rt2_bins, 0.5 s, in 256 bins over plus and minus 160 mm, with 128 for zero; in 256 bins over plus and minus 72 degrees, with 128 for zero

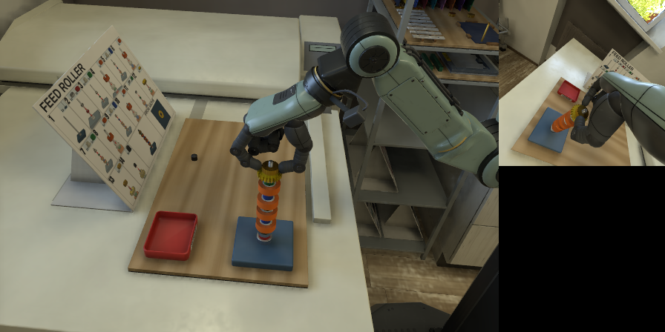R 578 2 216, -1 -1 -100, 98 -22 -1, 16, tips 23 32 129, 23 79 131, 8 54 76, -14 51 67. Base. Camera 660 531 663, -7 -77 -64, -100 6 3

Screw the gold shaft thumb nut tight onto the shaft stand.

0 130 129 128 128 128 207 220 128 129 128 128 129 127 128 128 130 128 128 129 128 128 128
